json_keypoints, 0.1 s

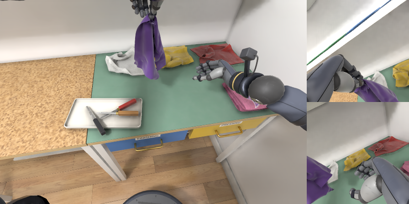R 557 -121 980, 28 81 -52, 95 -32 0, 35, tips 15 22 124, 21 71 125, 4 72 126, -12 72 121, -28 74 109. L 601 54 1162, 41 12 -90, -82 -38 -42, 0, tips 14 -40 125, 19 -53 126, 4 -50 125, -12 -47 122, -28 -49 109. Base. Head 5 52. Camera 125 7 1343, 61 5 -79, 9 -100 0
{"right": {"points": [523.6, -218.2, 1042.7, 531.1, -112.4, 980.2, 582.7, -130.1, 980.4], "thumb": [14.8, 21.9, 124.4], "index": [21.0, 71.3, 125.2], "middle": [3.8, 71.5, 125.7], "ring": [-12.1, 72.1, 121.3], "little": [-27.8, 73.8, 109.2]}, "left": {"points": [552.3, 39.8, 1270.3, 593.2, 50.4, 1157.6, 609.7, 57.9, 1166.0], "thumb": [14.3, -39.9, 125.2], "index": [19.4, -52.6, 126.2], "middle": [3.7, -50.2, 125.2], "ring": [-12.2, -46.7, 121.7], "little": [-27.7, -49.1, 109.4]}, "base": [0.0, 0.0, 0.000], "head": [0.086, 0.906]}

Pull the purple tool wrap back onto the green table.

{"right": {"points": [516.9, -214.7, 1043.8, 529.3, -108.9, 982.3, 579.6, -128.6, 982.3], "thumb": [15.4, 22.0, 123.8], "index": [20.8, 70.8, 125.0], "middle": [3.8, 71.1, 125.8], "ring": [-12.2, 72.1, 121.4], "little": [-27.8, 73.7, 109.2]}, "left": {"points": [557.2, 30.8, 1270.8, 594.6, 46.3, 1157.4, 610.4, 55.5, 1165.7], "thumb": [17.2, -64.3, 115.5], "index": [19.5, -37.2, 119.9], "middle": [4.3, -45.2, 122.7], "ring": [-12.1, -47.5, 121.7], "little": [-27.7, -49.3, 109.4]}, "base": [-0.1, 0.0, 0.000]}
